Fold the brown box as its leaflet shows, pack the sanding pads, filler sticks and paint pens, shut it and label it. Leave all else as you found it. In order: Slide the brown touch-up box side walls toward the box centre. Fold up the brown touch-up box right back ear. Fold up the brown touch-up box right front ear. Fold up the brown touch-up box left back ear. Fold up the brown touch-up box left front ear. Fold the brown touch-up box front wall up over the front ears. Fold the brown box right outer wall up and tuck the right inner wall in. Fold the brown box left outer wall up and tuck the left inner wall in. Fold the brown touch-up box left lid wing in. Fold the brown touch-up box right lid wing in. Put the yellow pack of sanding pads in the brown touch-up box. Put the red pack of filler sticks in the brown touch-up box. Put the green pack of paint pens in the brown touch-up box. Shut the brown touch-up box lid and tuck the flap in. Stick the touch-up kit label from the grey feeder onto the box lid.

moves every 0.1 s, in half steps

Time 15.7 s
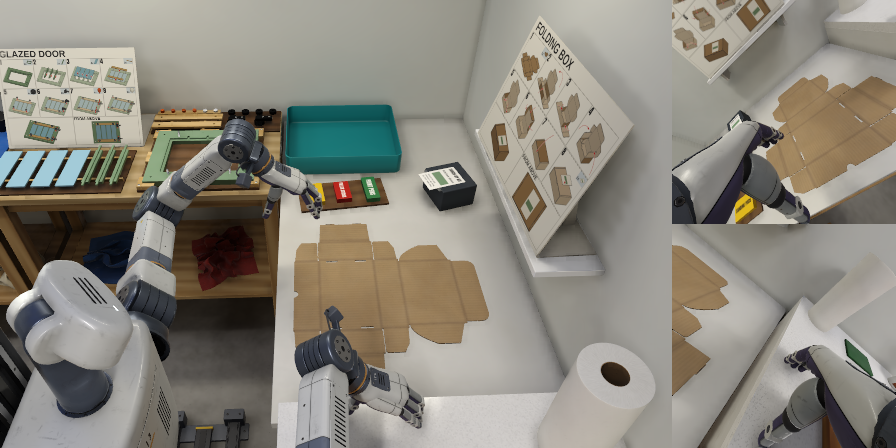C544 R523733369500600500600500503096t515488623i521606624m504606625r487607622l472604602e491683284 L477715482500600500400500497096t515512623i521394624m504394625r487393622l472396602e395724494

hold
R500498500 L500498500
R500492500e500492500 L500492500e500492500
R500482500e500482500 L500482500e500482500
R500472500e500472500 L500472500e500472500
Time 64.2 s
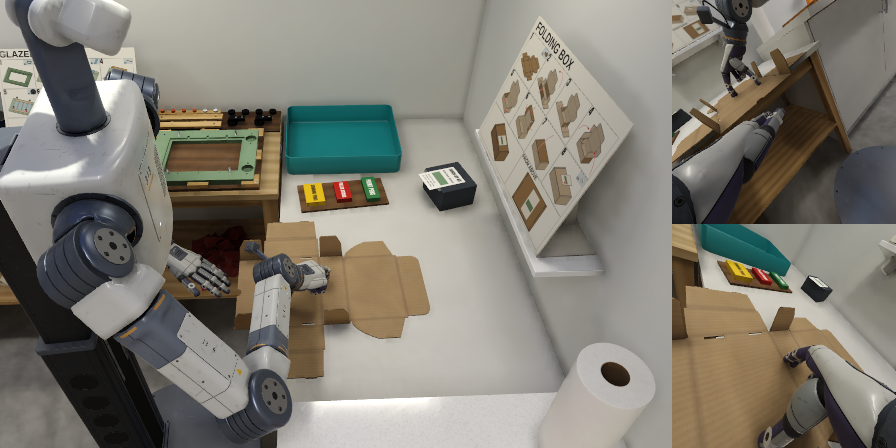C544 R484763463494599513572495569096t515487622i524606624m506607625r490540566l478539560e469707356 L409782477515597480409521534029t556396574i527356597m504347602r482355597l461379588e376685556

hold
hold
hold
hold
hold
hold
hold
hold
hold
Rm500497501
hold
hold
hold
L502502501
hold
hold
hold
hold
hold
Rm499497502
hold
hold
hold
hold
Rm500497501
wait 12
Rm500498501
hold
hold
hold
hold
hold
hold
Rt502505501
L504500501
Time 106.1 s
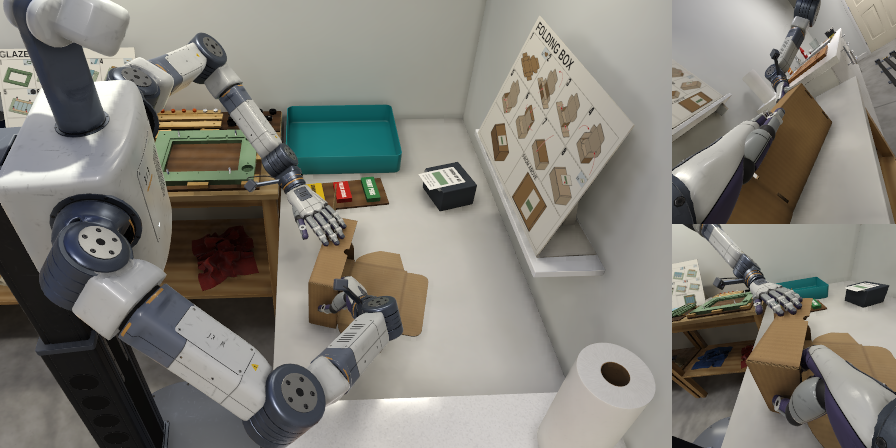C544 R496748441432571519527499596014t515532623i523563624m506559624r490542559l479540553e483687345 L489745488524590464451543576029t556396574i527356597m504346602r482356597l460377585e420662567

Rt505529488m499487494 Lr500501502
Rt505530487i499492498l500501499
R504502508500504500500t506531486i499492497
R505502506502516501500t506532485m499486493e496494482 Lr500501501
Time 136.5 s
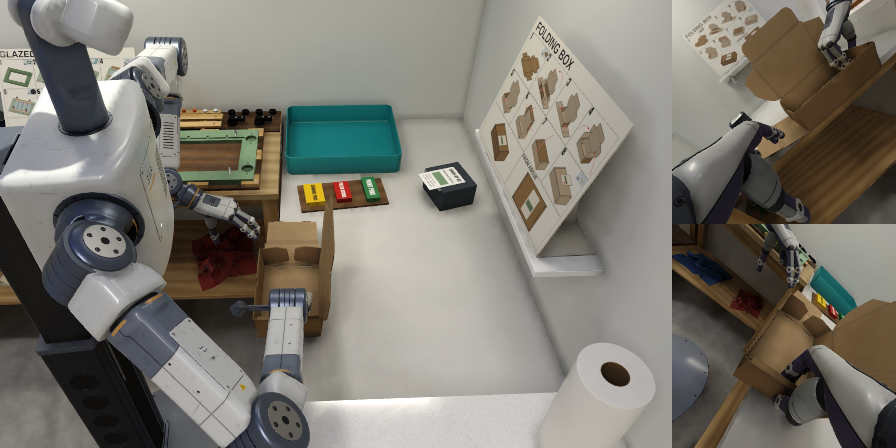C544 R476758433502600498498502600003t515533623i524551626m507551625r490543556l478541551e476685332 L437756503534594494408535516096t516512623i524394624m506394626r490460566l479461560e397662569

L566522494
L587522497
L589516501
L589514504
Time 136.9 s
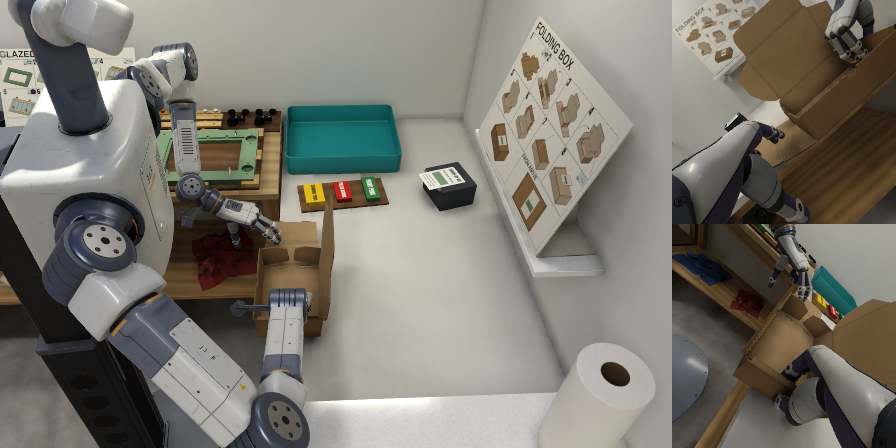C544 R476758433502600498498502600003t515533623i524551626m507551625r490543556l478541551e476685332 L453760503534594494408535516096t516512623i524394624m506394626r490460566l479461560e403666568

L583514502
L555522503
L522528501
L500532500500500500500e518518493
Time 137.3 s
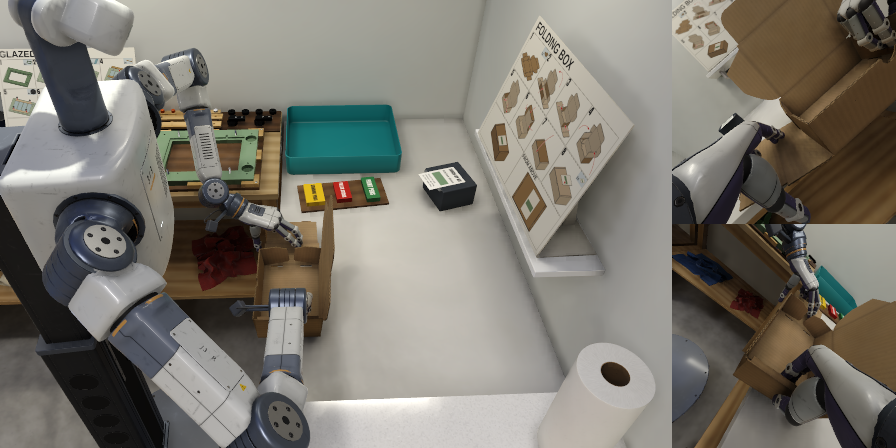C544 R476758433502600498498502600003t515533623i524551626m507551625r490543556l478541551e476685332 L465765503534594494408534516096t516512623i524394624m506394626r490460566l479461560e408670567

L497530500
L500520500
hold
hold
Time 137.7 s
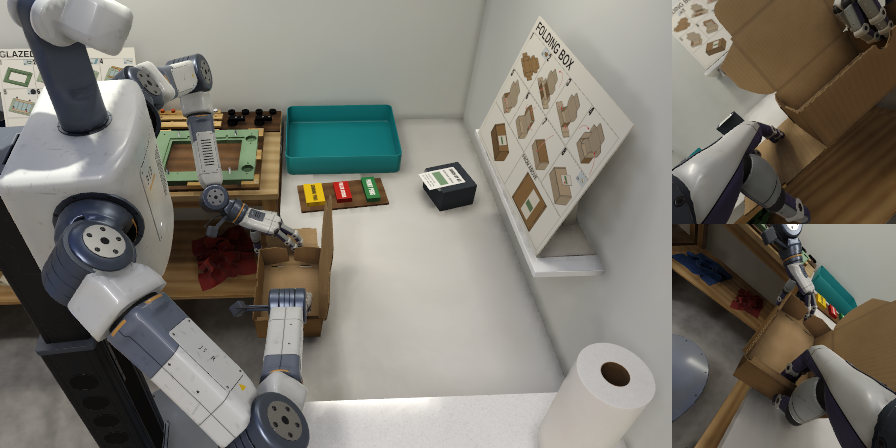C544 R476758433502600498498502600003t515533623i524551626m507551625r490543556l478541551e476685332 L465768503535594494408535516096t516512623i524394624m506392625r490460566l479461560e410673566

Lm501502500
hold
L498504499m501503500
L498504499
hold
R500504500t503535483i495485493m498489495 Li500501500
R500512500t502529487i496488495m498492497 Lm500504501
R500520500t501525490i496492496m499495498
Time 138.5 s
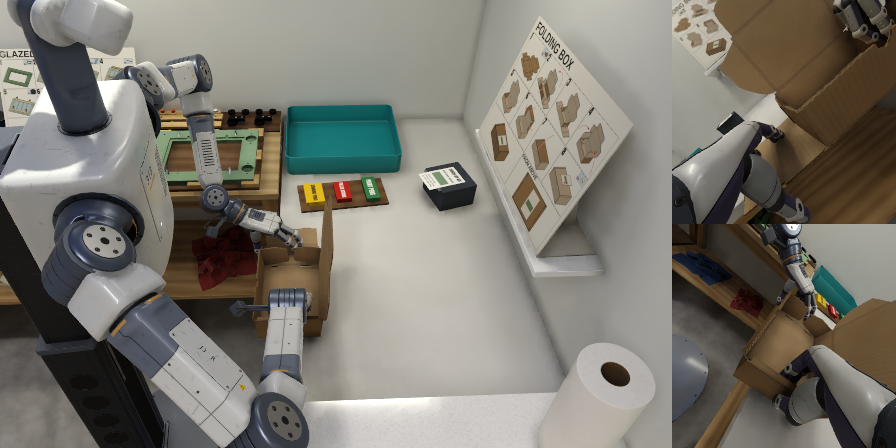C544 R476758434502600498499502600003t515532623i526550626m505551625r490543555l478541551e476685332 L465769503535594494408535516096t516512623i524394624m506392624r490460566l479461560e410673566

R501526498t501522492i497494498m501496499 Lm501504502
R501530498t502518494i497490495m500492495 Li500502501m501505502
R500530497t502517495i497491496m500493496r500500501
Rt502516495 Li500501500
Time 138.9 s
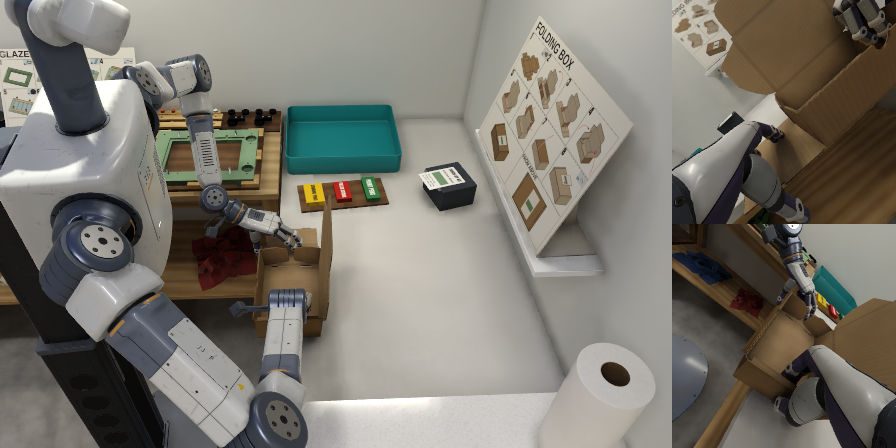C544 R476759434502600498498502600004t515531624i523550625m505550624r490543554l478541551e476685333 L465768503535593494408536516096t516512623i524394624m506392625r490460566l479461560e410673566

R501528496t502516495i498493497
Rt502516496m500495498 Lm501506501
Rm500496498 Li500502501
Rt501516496i499494498 Li500500501
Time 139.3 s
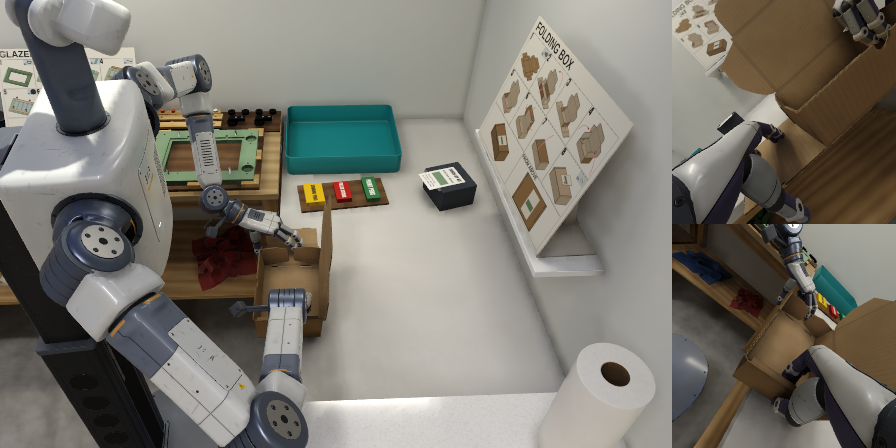C544 R476759434502600498498502600005t515530624i523549625m506549623r490543553l478541551e476686333 L465768503535593494408536516096t516512623i524395624m506393625r490460566l479461560e410673566

Li500501501
Li500499500
Rt501516496
Lm501507501
R500530493
R500536493
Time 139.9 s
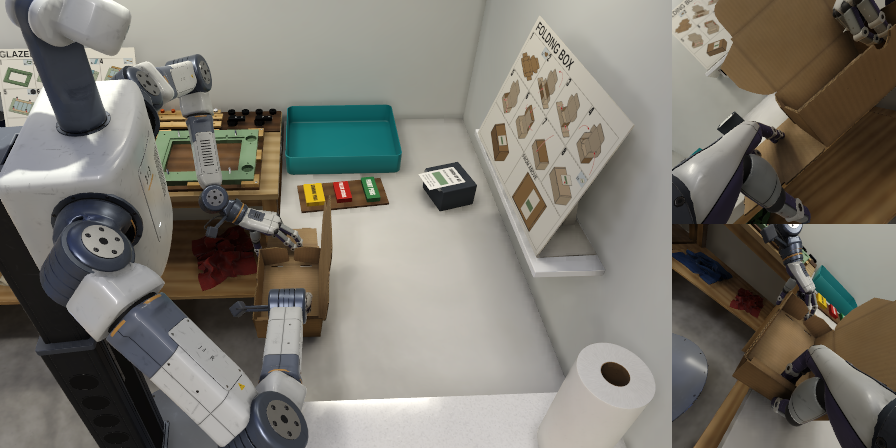C544 R476759434502600498498502600005t515529624i523549625m507549623r490543553l478541551e476686333 L465768503535593494408536516096t516512623i524395624m506393625r490460566l479461560e410673566

R500540493
R500542493
hold
hold
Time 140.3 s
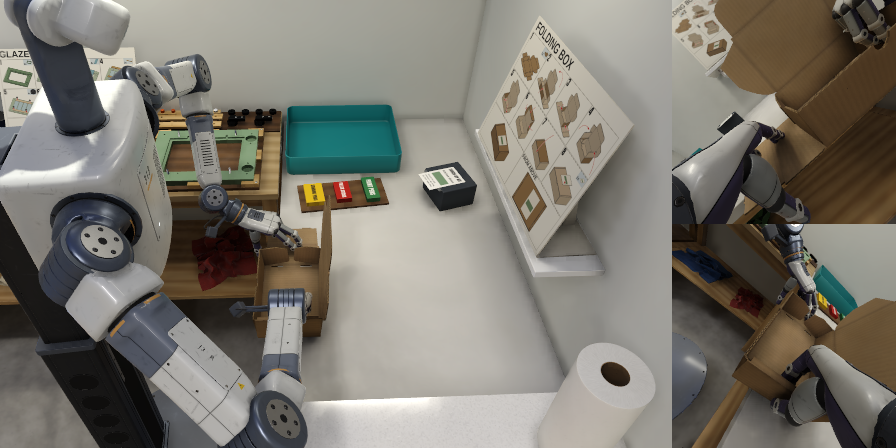C544 R476760435503600498498502600005t515528625i523547625m506548623r490543552l478541551e476686333 L465768503535593494408536516096t516512623i524395624m507393625r490460566l479461560e410673566

hold
hold
hold
Lm500507500
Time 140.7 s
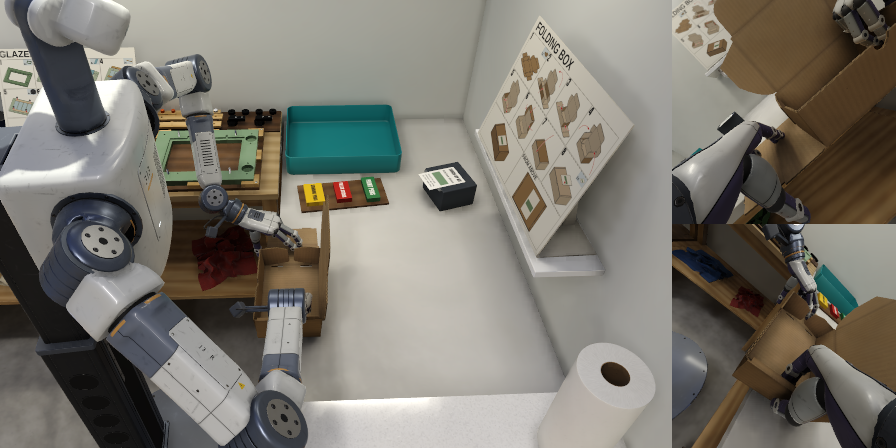C544 R476760435503600497498503600005t515528625i523547624m506548622r490543552l478541551e476686334 L465768503535593494408536516096t516512623i524395625m507394625r490460566l479461560e410673566

hold
Lm500507501
Li501498499
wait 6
Li500496499m500505502
hold
hold
Li500501500
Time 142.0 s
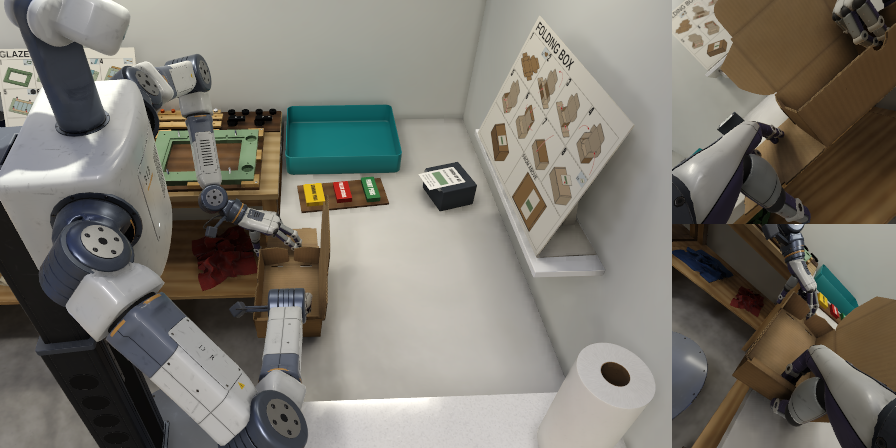C544 R476760435503600497498503600005t515528625i523547624m506548622r490543552l478541551e476686334 L465768503535593494408536516096t516512623i524392624m506394626r490460566l479461560e410673566

Li500502501
Lm499505501
hold
hold
Lm500505500
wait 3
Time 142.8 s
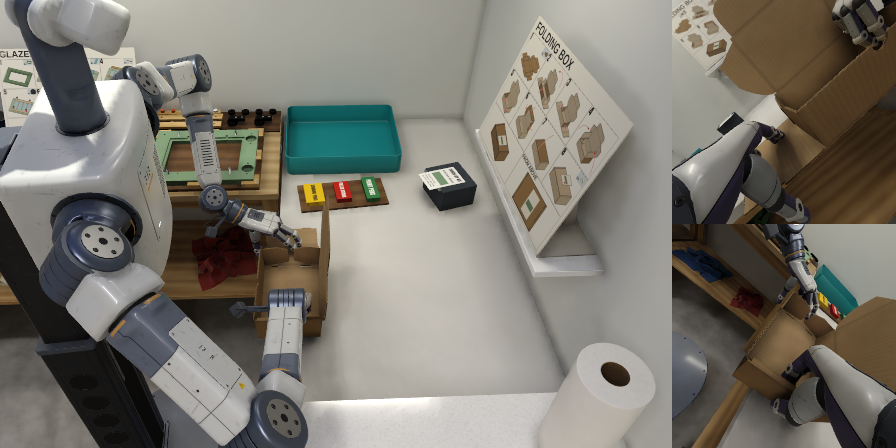C544 R476760435503600497498503600005t515528625i523547625m506548622r490543552l478541551e476686334 L465768503535593494408536516096t516512623i524394624m506394625r490460566l479461560e410673566

Lm500505501
hold
hold
hold
hold
hold
hold
hold
Lm500505502
hold
hold
Lm500504501
hold
hold
hold
hold
hold
hold
hold
Lm501504500
hold
hold
hold
Lm500504501
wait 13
Lm499505501
hold
hold
Lm500505502
hold
hold
hold
Lm500504501
Rt501516495i499497498r500500502
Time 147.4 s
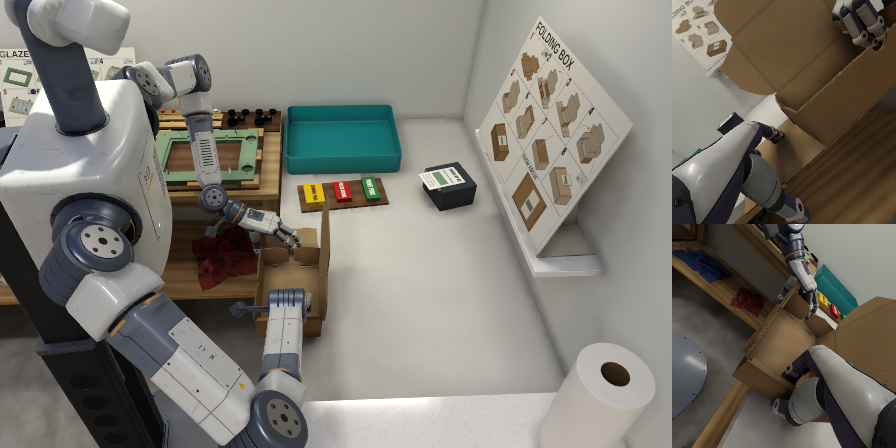C544 R476760435503600497498503600005t515528625i523547624m506548622r490543552l478541551e476686334 L465768503535593494408536516096t516512623i524394624m506394626r490460566l479461560e410673566

R500530493t501508498i499498499m500499500
R502520494500502503500t500499500i500501500m500501500r500500501e500498500 Lm500504500
R502510497t500498500i500502500m500503500e501496498
R504498498502500501500t500496500i500504500m500505500
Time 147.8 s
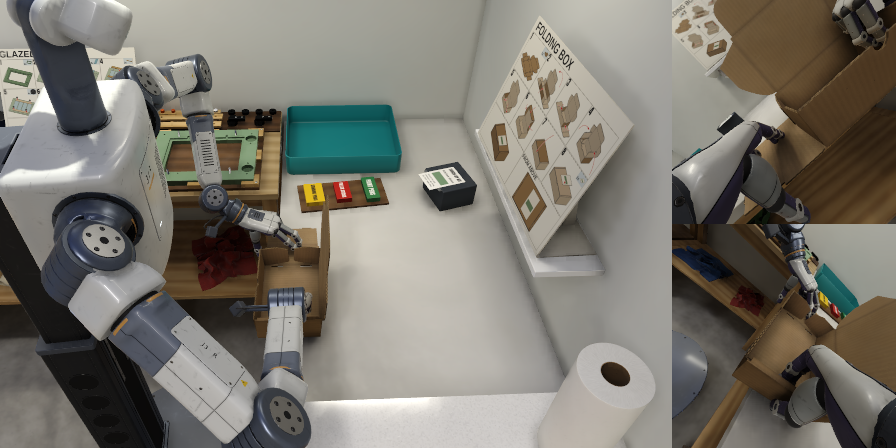C544 R476760435503600497498503600009t515525625i523549624m506550622r490543552l478541551e477686334 L465768503535593494408536516096t516512623i524394624m506394625r490460566l479461560e410673566

R504494501t500491499i501518500m501517501r500499503l500499501
R504496501503500500500t500482499i502527501m500523502r500498507l500499503
R502480501t500489500i500521501m500523502r500498510l501497504 Lm500503501
R500450500t500497500i500514500m499515501r500499507l501499505
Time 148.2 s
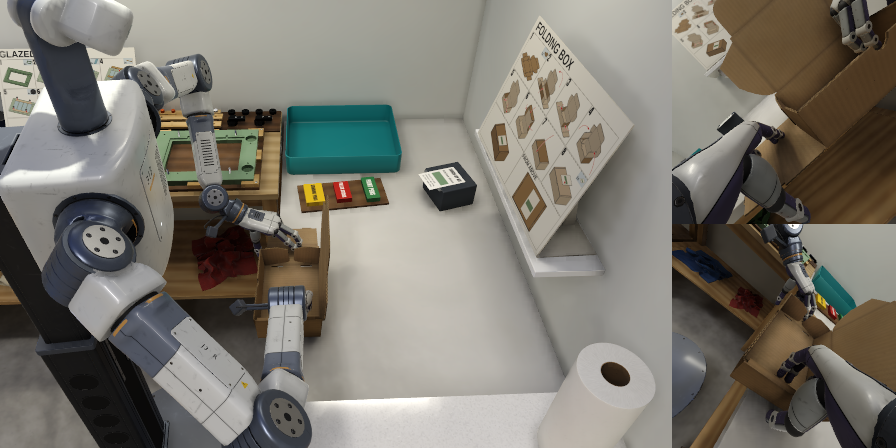C544 R477757434504600498498502600049t515511624i524574625m507575625r490540561l478539555e477685333 L465768503535593494408536516096t516512623i524394624m506394625r490460566l479461560e410673566

R502428501 L500492500
R500424503r500500502l500501503 L500470500
R500442517500500493500r500500502l500500502 L477466511500500497500m500501501
R500468540501502481500 L441482526498500486500m500498500
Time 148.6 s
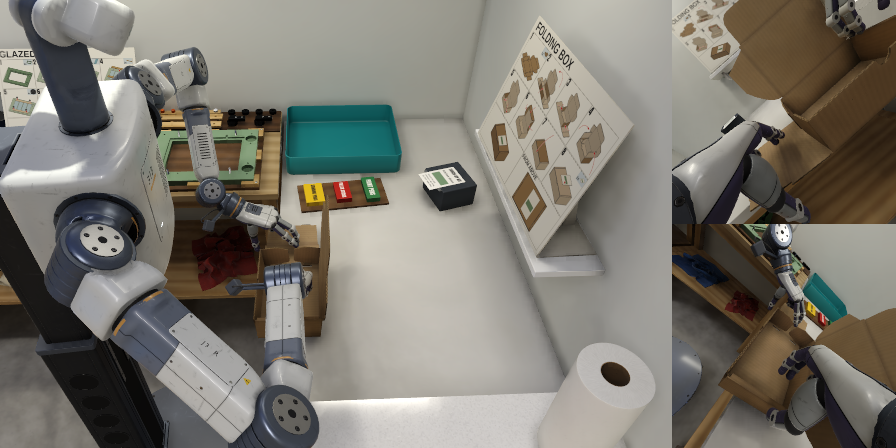C544 R477743437507600498498502600051t515514624i524579625m506579625r490540564l478539558e479679332 L462763504536593494408537516096t516512623i524394624m506397626r490460566l479461560e407669567

R499488559503504475500r500500502l500500501 L413500533495502476500m500497499
R498490566503504472500 L407506535495502474500
R500492550504504478500 L414514536494502471500
L423524533494500471500
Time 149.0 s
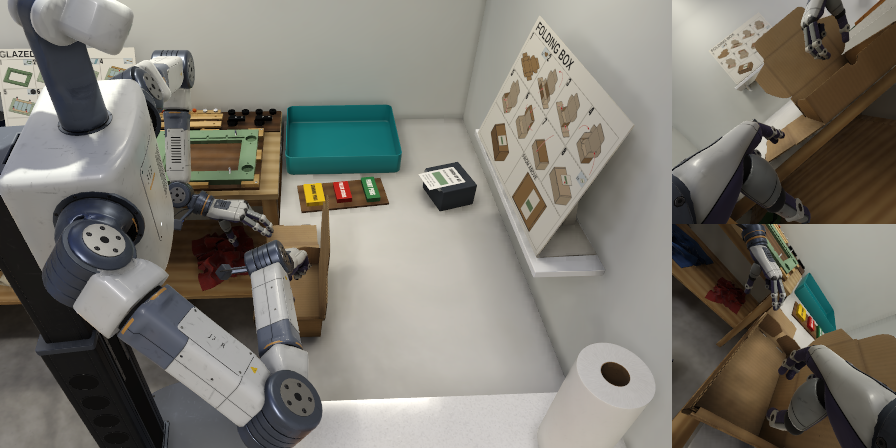C544 R477741448524597500501500600051t515514624i524579625m506579625r490540565l478540559e481687342 L444764512554584490418555515096t516512623i524394624m506394625r490460566l479461560e400669567

R500502503 L434532528494500468500e502562477
L440538528495500466500
L457530521496500475500
L480516510498500489500
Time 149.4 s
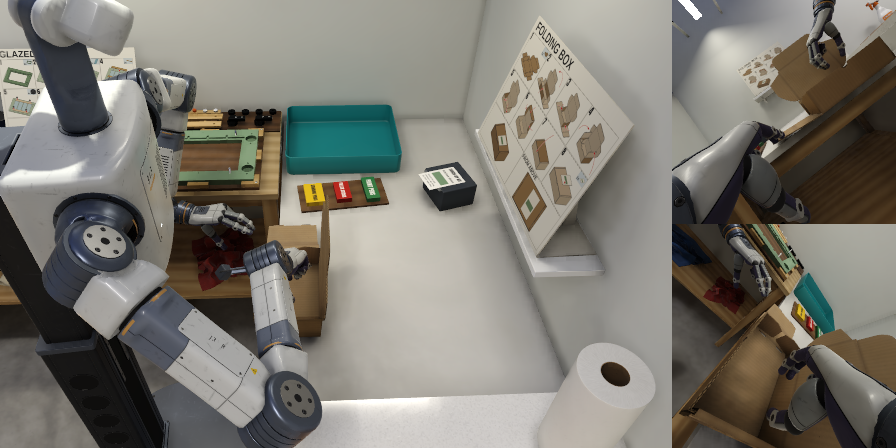C544 R478741448524597500501499600051t515514624i524579625m506579625r490540565l478540559e480688342 L435770516569572487430570513096t516512623i524394624m506394625r490460566l479461560e400682562

L498504503500500497500
hold
hold
hold
R500500500498500499500
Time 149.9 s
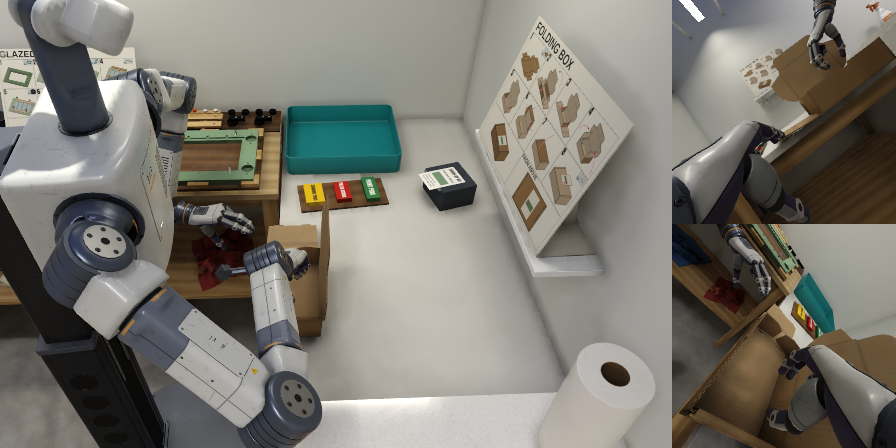C544 R478741448524597500501499600051t515514624i524579625m506579625r490540565l478540559e480688342 L434770517569571487431571513096t516512623i524394624m506394625r490460566l479461560e400682562

R497500498 L499502502
hold
R497500498
hold
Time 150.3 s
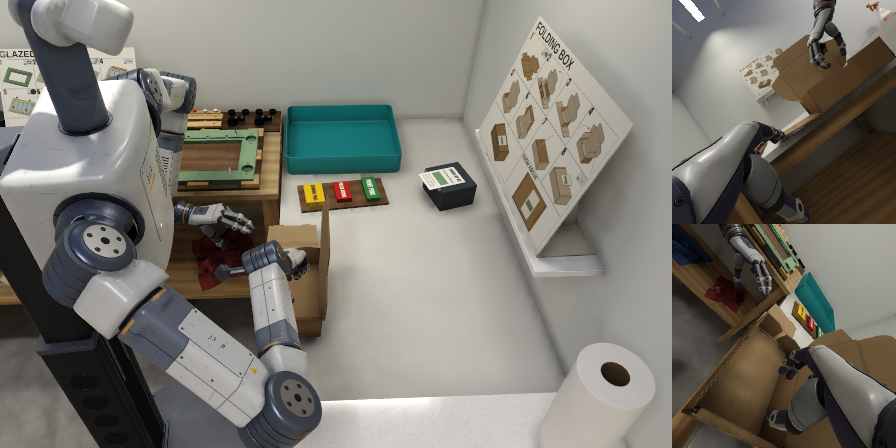C544 R477741448524597500501500600051t515514624i524579625m506579625r490540565l478540559e480688342 L434770517569571487430571513096t516512623i524394624m506394625r490460566l479461560e400682562

hold
hold
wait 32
R501532506501502498500 L509520502
R502562511501506498500e482532511 L519540501
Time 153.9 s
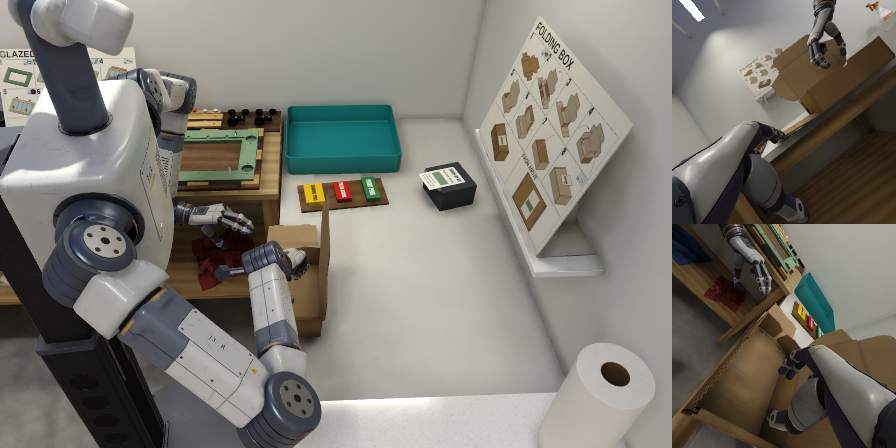C544 R477743448525597500502500600051t515514624i524579625m506579625r490540565l478540559e480689343 L435772517569571487430571513096t516512623i524394624m506394625r490460566l479461560e400683561

R502580514501506498500e475540514 L523550502
R502574514504506498500e473540513 L523546502
R500560507e477532508 L519528501
R499544502501502498500e484520505 L517512500
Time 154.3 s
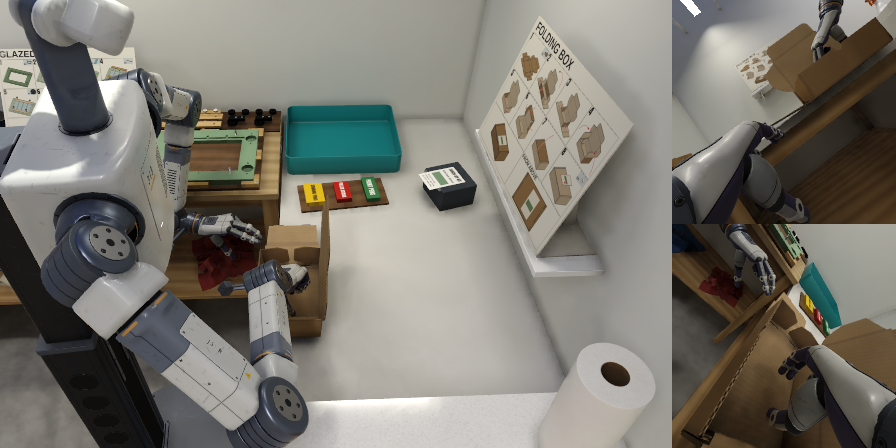C544 R477758450525597500506498600051t515514624i524579625m506579625r490540565l478540559e475697345 L439781517570571487431571513096t516512623i524394624m506394625r490460566l479461560e402690557

R500536500 L516502502
R500532500 L516500499
R500522500 L510500500
Ri500503501
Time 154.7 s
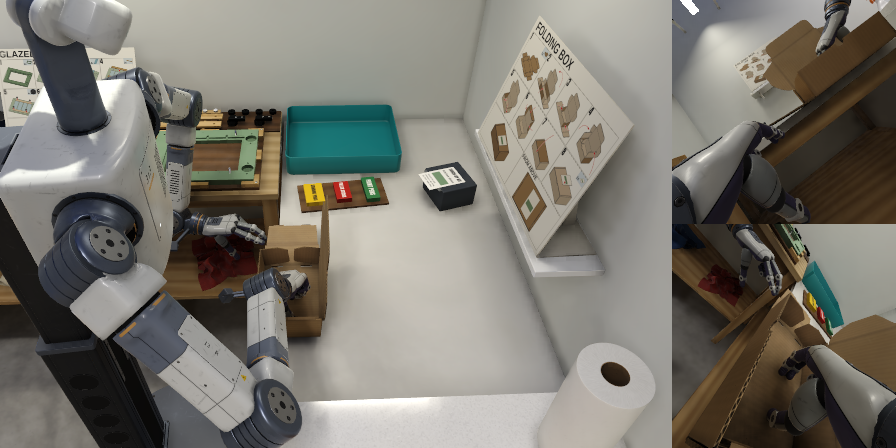C544 R477762451526596501506497600050t514513624i523577624m506579625r490540565l478540559e473699346 L442781517570571487431571513096t516512623i524394624m506394625r490460566l479461560e403690557

Rt501501500
Rt501502501i501504502
R504518495
Rt502503501i502505502
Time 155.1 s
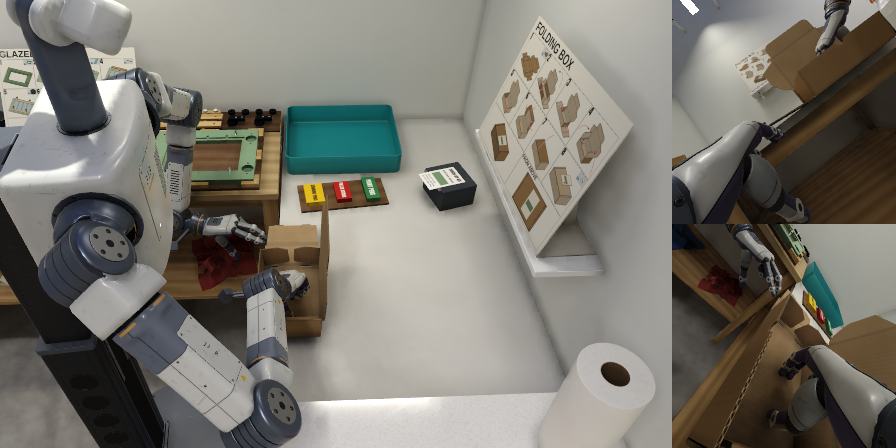C544 R477762451526596502506497600050t514513624i522576625m506579625r490540565l478540559e473699346 L442781517570571487431571513096t516512623i524394624m506394625r490460566l479461560e403690557

Ri502506501
Ri503507500
Rt502503500
Ri503507501
Ri502507501
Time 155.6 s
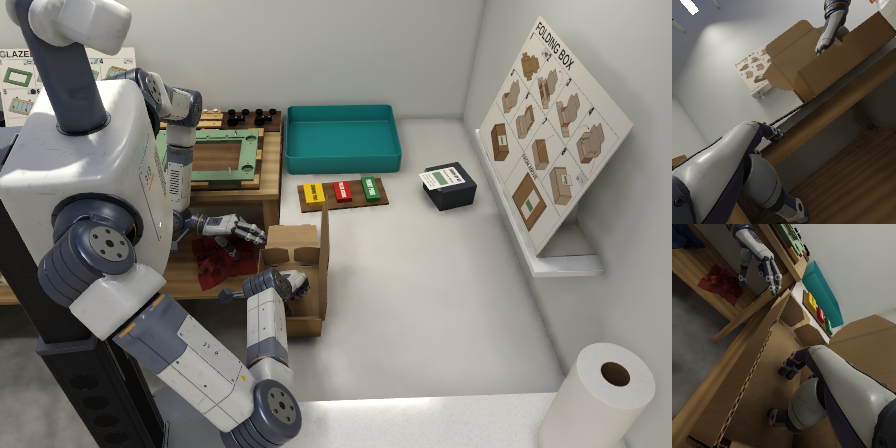C544 R477762451526596501506497600050t515514625i524577625m506579625r490540565l478540559e473699346 L442781517570571487431571513096t516512623i524394624m506394625r490460566l479461560e403690557

Ri502508501
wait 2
Ri502509501
hold
Ri503510500
Rt502503499
hold
Rt502502500i502510501
Ri502510501
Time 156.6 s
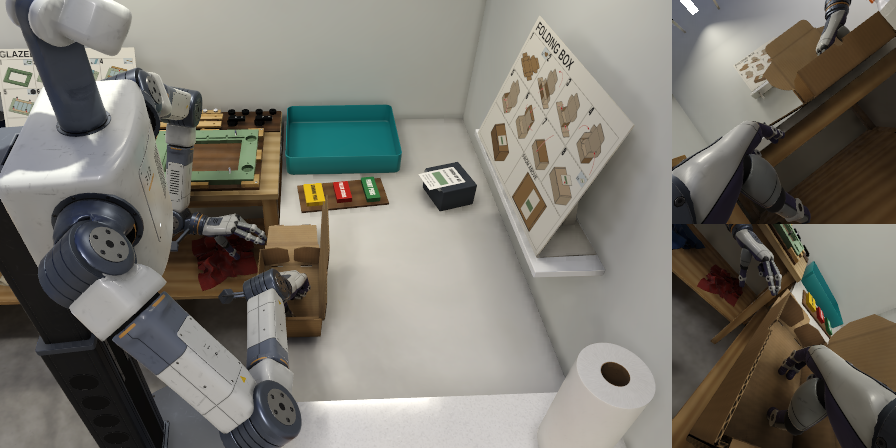C544 R477762451526596502506497600050t515514624i524578625m506579625r490540565l478540559e473699346 L442781517570571487431571513096t516512623i524394624m506394625r490460566l479461560e403690557

hold
hold
Ri502511500
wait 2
Ri502511501
Ri502510501
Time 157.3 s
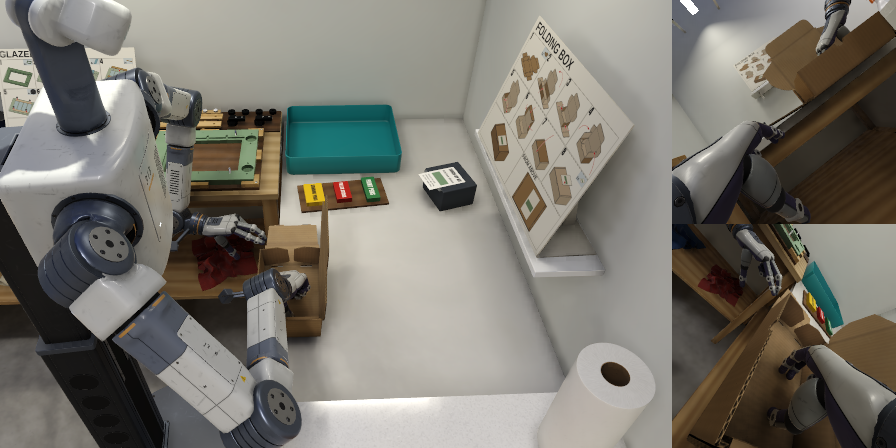C544 R477762451526596502506497600051t515515624i524582625m506579625r490540565l478540559e473699346 L442781517570571487431571513096t516512623i524394624m506394625r490460566l479461560e403690557

Ri502509501
Rt502501500i502505500
Rt501504500i500502500m500499500
Rt501510499i499495500m500496500r500500499l501500499
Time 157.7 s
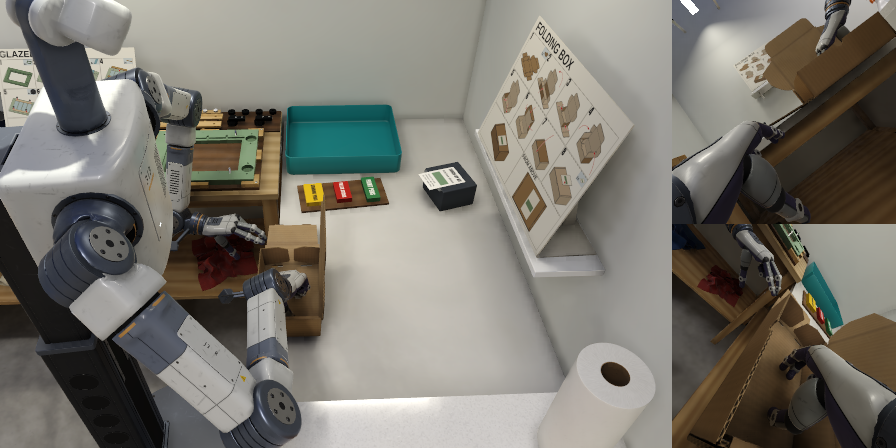C544 R477762451526597502506497600053t514515624i524587626m506579625r490540565l478540559e473699346 L442781517570571487431571513096t516512623i524394624m506394625r490460566l479461560e403690557

Rt502518498i499489500m500492499r500500497l501500497
Rt503521496i499487499m500492498
Rt502512498m500495499r500500497
Rt500485502i500494500m500507501r500500502l500500502
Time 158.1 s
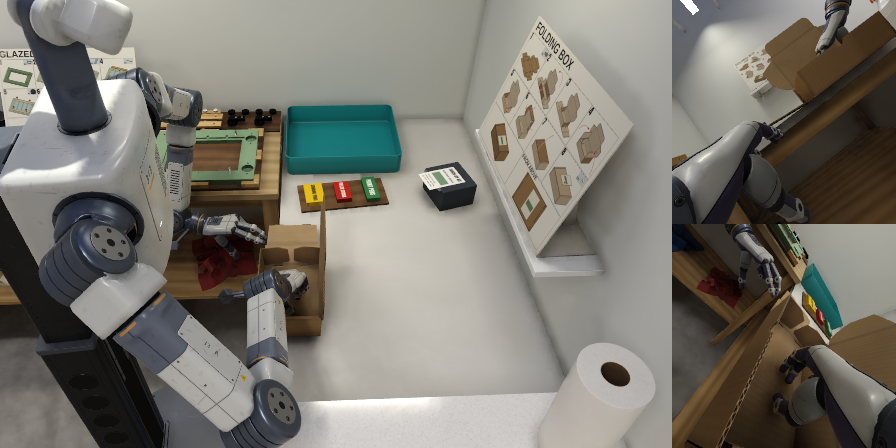C544 R477762452526597503505495600030t516533621i523584625m506571623r491540562l479540556e473699346 L442781518570571487431571513096t516512623i524394624m506394625r490460566l479461560e403690557

Rt499481503i501494500m500509502l500500502
Rt499484502i501493500r499500503
Rt500485502i501492501l500500501
Rt501487501r500500501
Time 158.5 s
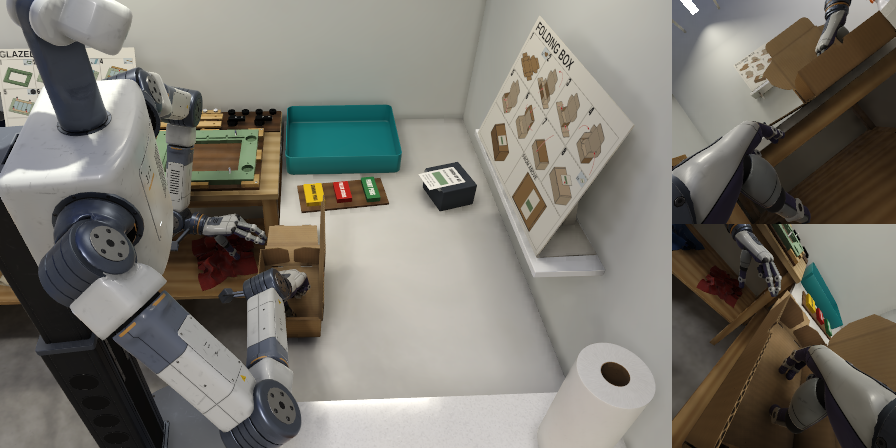C544 R477762452526596502506496600047t513519624i524581625m506579625r490540565l479540559e473699346 L442781518570571487431571513096t516512623i524394624m506394625r490460566l479461560e403690557

Rt502489501i500494501
hold
Rt503496500
Rt503499500
Rt503501500
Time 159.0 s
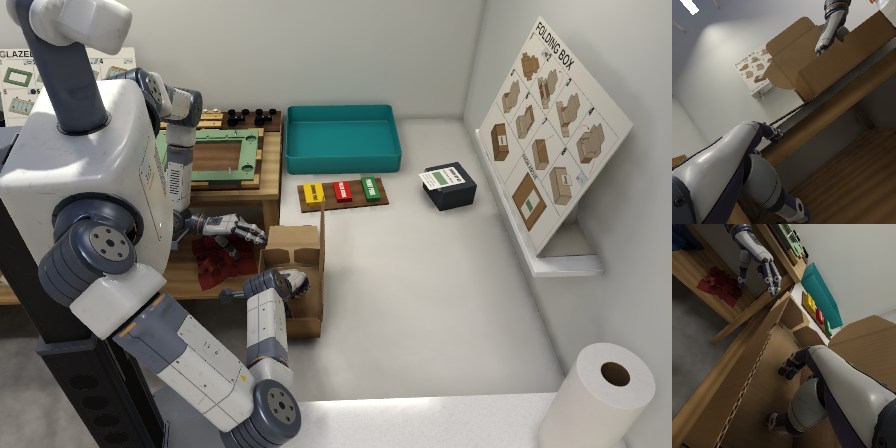C544 R477762452526596503506496600055t514508624i523578626m506579625r490540566l479539559e473699346 L442781517570571487431571513096t516512623i524394624m506394625r490460566l479461560e403690557

Rt503502500i501497499
Rt503504500
Rt503504500i501498499
Rt503505501
Rt503506501i501497500
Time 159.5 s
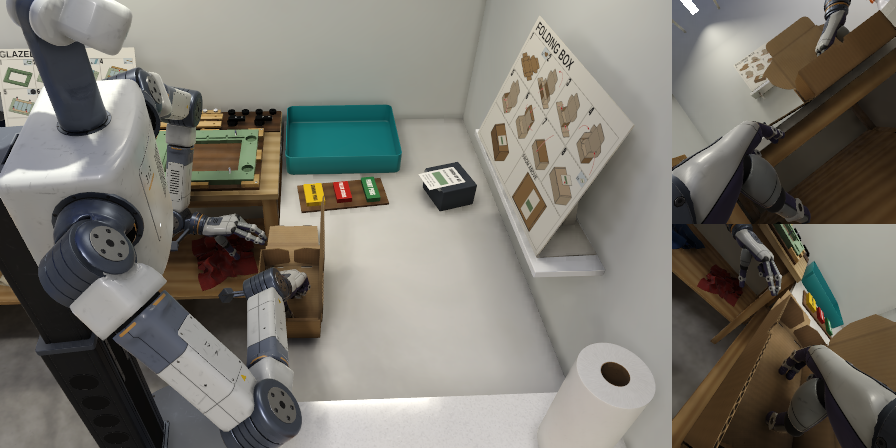C544 R477762451526596501506497600055t514510624i523579625m506579625r490540566l479539559e473699346 L442781517570571487431571513096t516512623i524394624m506394625r490460566l479461560e403690557

Rt503507501
Rt503507500i501497501
Rt503508500
Rt503509500
hold
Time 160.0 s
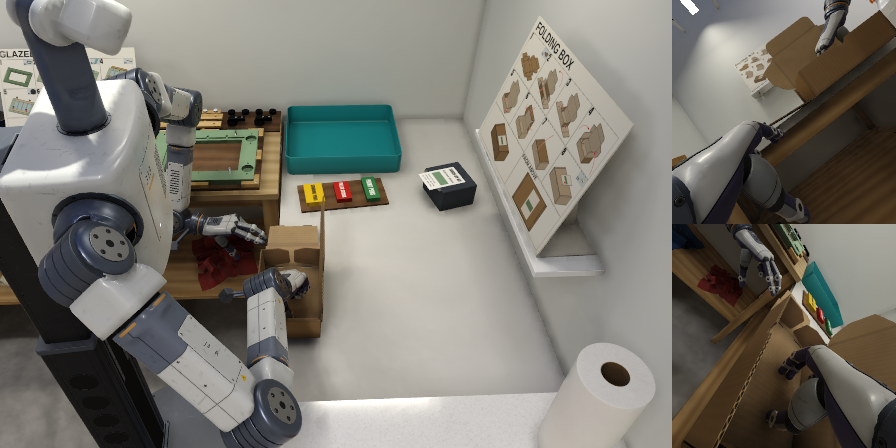C544 R477762451526596502506497600052t515512625i524579626m506579625r490540566l479539559e473699346 L442781517570571487431571513096t516512623i524394624m506394625r490460566l479461560e403690557

Rt503508499
hold
hold
hold
hold
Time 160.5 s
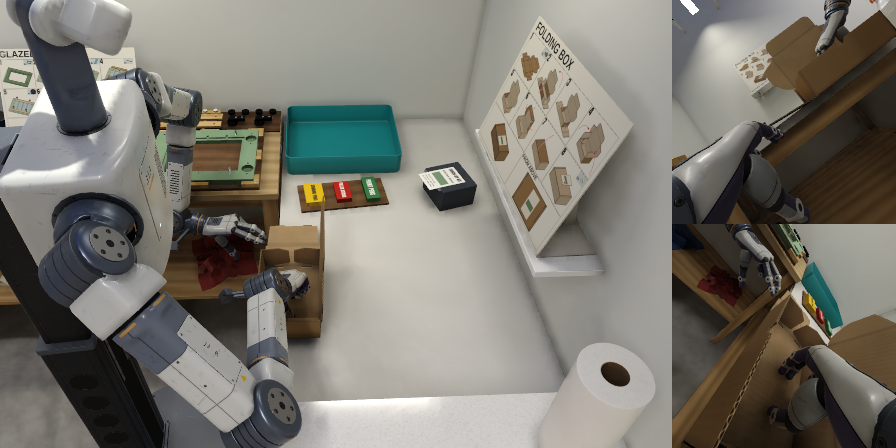C544 R477762451526596502506496600048t515516624i524579625m506579625r490540566l479539559e473699346 L442781517570571487431571513096t516512623i524394624m506394625r490460566l479461560e403690557

Rt502503500i502497500
Rt502502500
Rt502501501
Rt501500501i501498500
Rt501499501
hold
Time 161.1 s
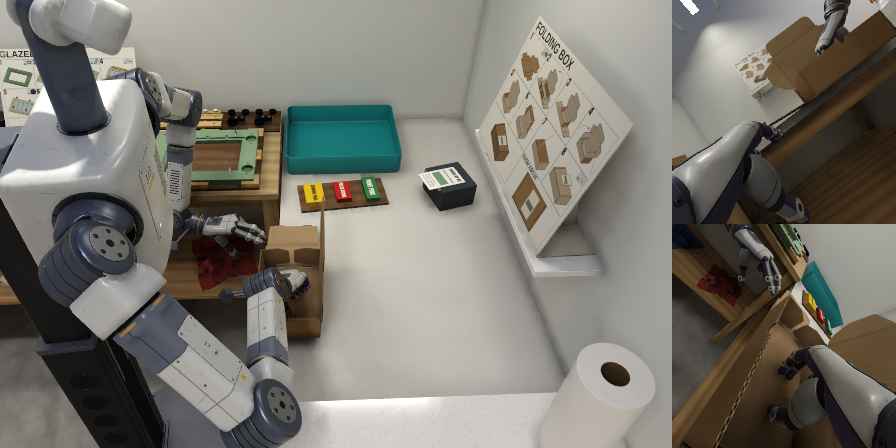C544 R477762451526596501506497600046t516518624i524579625m506579625r490540566l479539559e473699346 L442781517570571487431571513096t516512623i524394624m506394625r490460566l479461560e403690557

Rt501498500
Rt500497500
Rt500496500i501499500
hold
Rt500496501
Rt500495501
Ri501500501
Rt500494501
Rt499493501
Ri501501500
Rt499492500i501502500
hold
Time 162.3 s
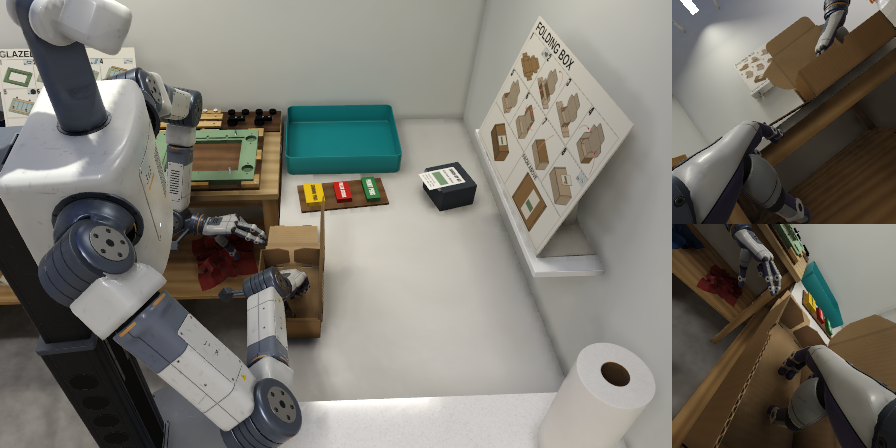C544 R477762452526596501506497600047t515517625i524578625m506579625r490540566l479539559e473699346 L442781518570571487431571513096t516512623i524394624m506394625r490460566l479461560e403690557

Rt500491500
Rt500492500
Ri501502500
hold
Ri501502501
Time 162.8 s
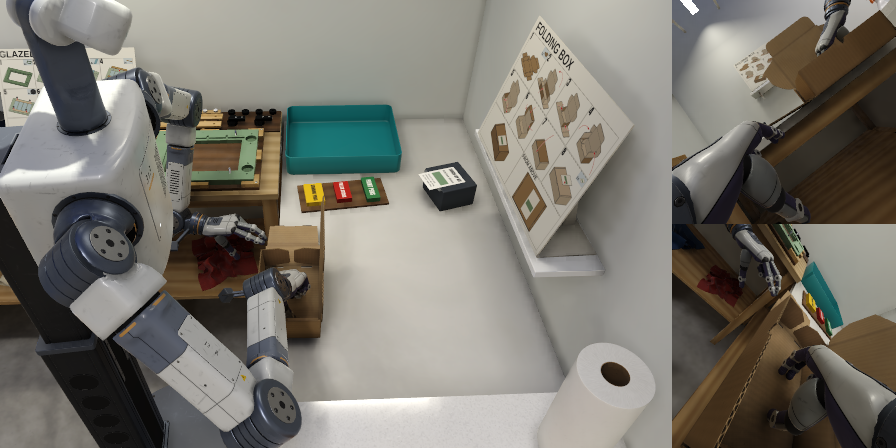C544 R477762451526596502506497600052t514512624i524579625m506579625r490540566l479539559e473699346 L442781517570571487431571513096t516512623i524394624m506394625r490460566l479461560e403690557

hold
Rt502497501
hold
Rt502498500
Rt503498500i502502500
Rt503499500
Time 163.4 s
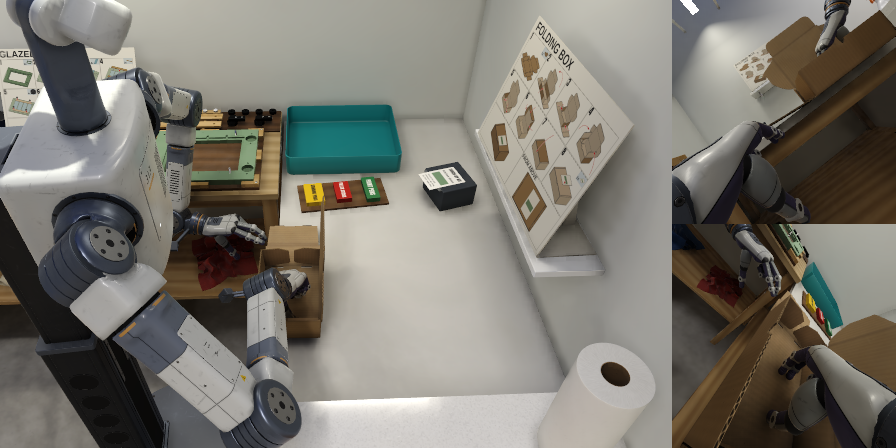C544 R477762451526596502506496600053t514512624i524579625m506579625r490540566l479539559e473699346 L442781517570571487431571513096t516512623i524394624m506394625r490460566l479461560e403690557

hold
Rt503500500
Ri501502501
Rt503501500
hold
Rt503502501
hold
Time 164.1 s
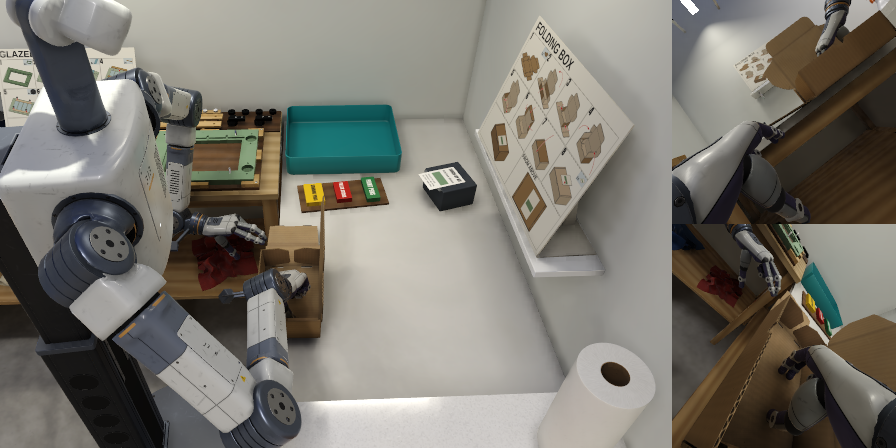C544 R477762451526596502506496600052t514512624i524580626m506579625r490540566l479539559e473699346 L442781517570571487431571513096t516512623i524394624m506394625r490460566l479461560e403690557

hold
Rt503502500
hold
Rt504503500
Ri500501500
hold
Rt504504500
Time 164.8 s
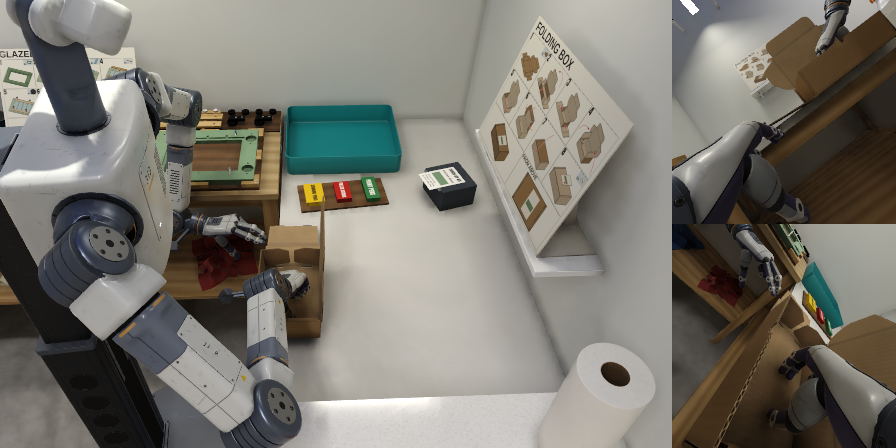C544 R477762451526596502505497600052t514513625i524580625m506579625r490540566l479539559e473699346 L442781517570571487431571513096t516512623i524394624m506394625r490460566l479461560e403690557

hold
Ri501500500
L507500500t499486501i500508501m500509500
R502522497 L524500501t499483501i500512501m500513500
Rt505505500 L539498501t500485501i500513500m500513500
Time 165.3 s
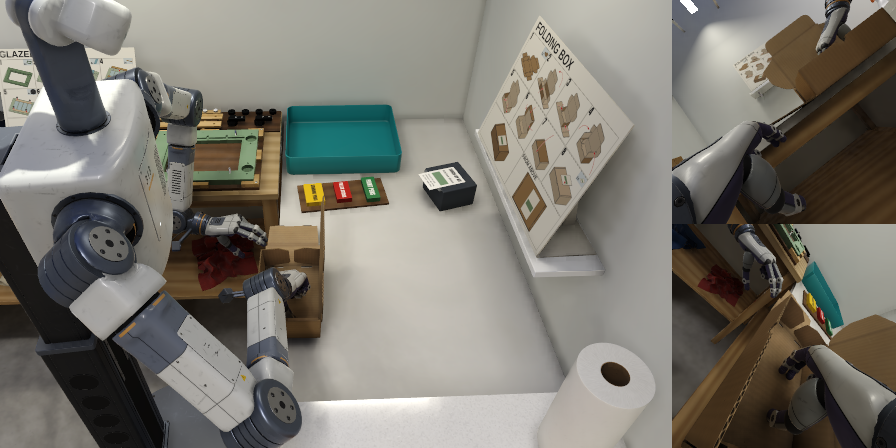C544 R477762451526596501506497600052t514513624i524580625m506579625r490540566l479539559e473699346 L445781517570571487431571513078t515498624i524405625m506404625r490460566l479461560e404690557

R502522494499502502500i501499501 L546498502t500487500i500511500m500512500
L543492502t500493500i500512500m500512500
L529480504t500494500i500511500m500511500e510480513
Rt506506499 L515466506t500496500i500505500m500505500e506470519
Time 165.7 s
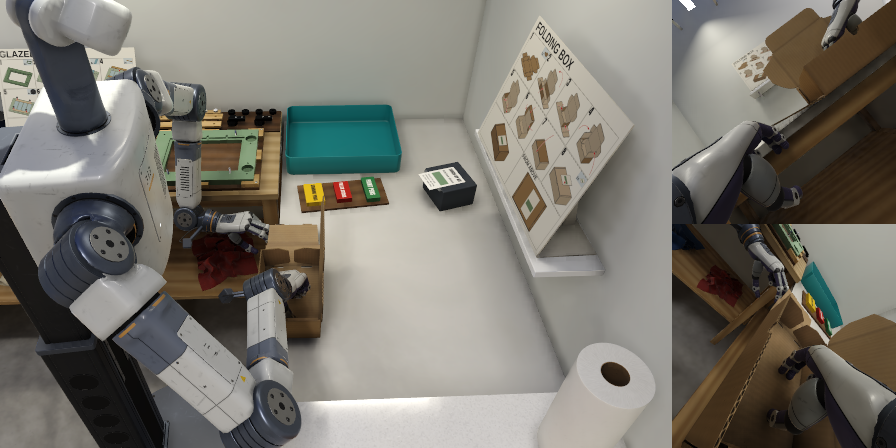C544 R477762451526597502506496600052t514513624i524580626m506579625r490540566l479539559e473699346 L452777518569571487430571513054t515488624i524419625m506419625r490460566l479461560e406687559

L508462506t500498500m500501500
R501524496497500500500 L509460504499502502500t500489499i500504500m500504499r500500498l500500499
Rt505506500i500498500 L511452498499506504500t501480497i499510499m499509498r500500497l501500497
L512446491501508506500t500501500i500501500m500500501r500501500l500500499
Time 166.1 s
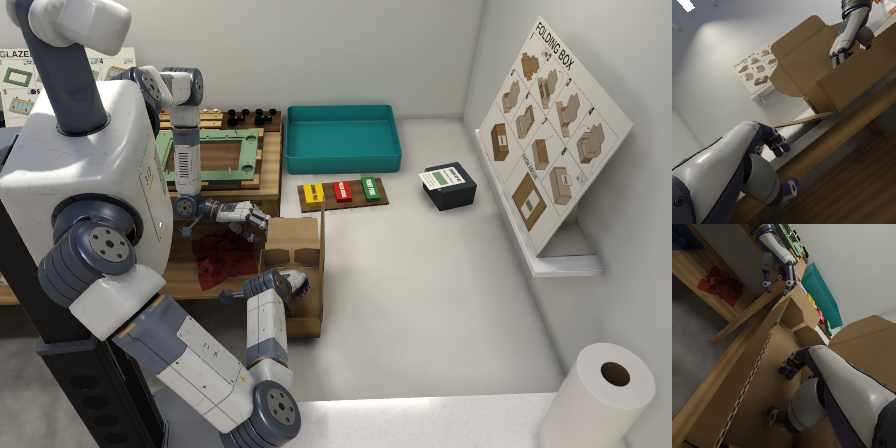C544 R477762451526596502506496600048t516516623i523580625m506579625r490540566l479539559e473699346 L453768518568572486430569515033t516474623i523426625m506426624r490460564l479461558e405679563

L511444488502510507500r500500502l500500501
Rt504502501 L512444484504514508500m500493501
R503522492 L517444480511524508500m500496500
Rt503499501 L522444477521532508500i500498500m500499500
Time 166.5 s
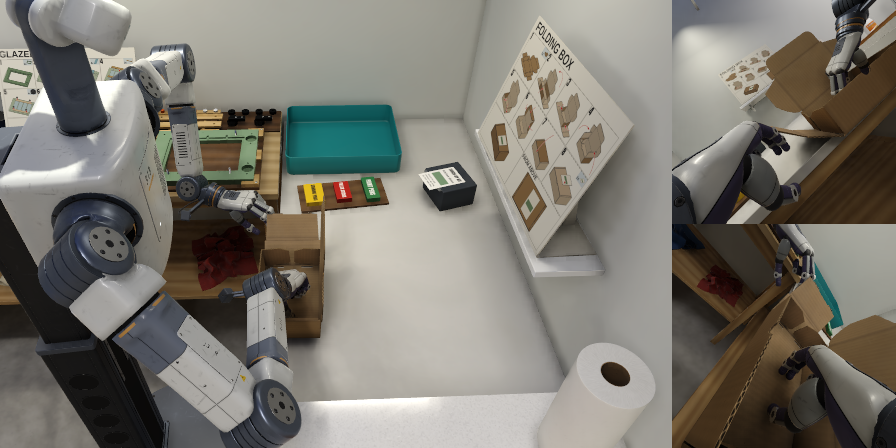C544 R477762451526596502506497600046t516519624i523579625m506579625r490540566l479539559e473699346 L455756514562577482429564529049t515485624i524422625m506419625r490460566l478461559e401666568

Rt503498501i501499500 L526444475526538509500m500501500
Rt503497501 L529448471524538505500
Rt502496501i502499500 L530462470522540494500i500498500
Ri502499501 L530476470521540485500i500498500
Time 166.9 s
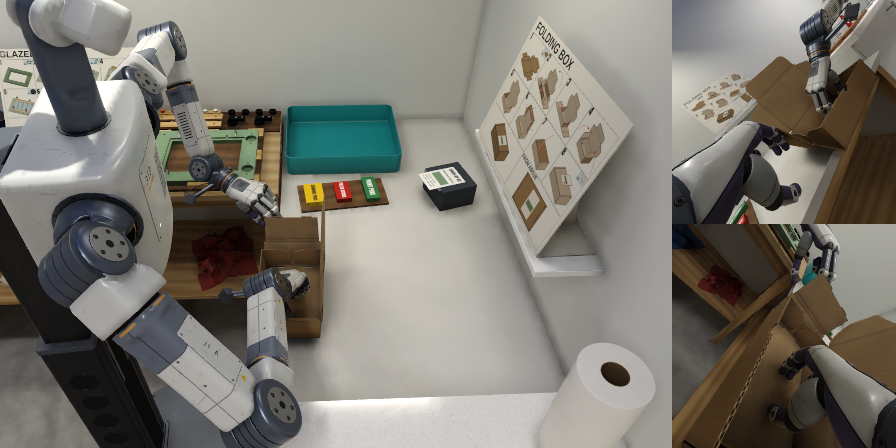C544 R477762451526596501506497600046t516519624i523579625m506579625r490540566l479539559e473699346 L460747508557580480441557558050t515486624i524421625m506420625r490460566l478461559e396654571

Rt502495501 L531482468520540480500
Rt501494501 L531484468518540476500
Rt501494501 L530490473512540474500
Rt501493501 L528496476507538473500
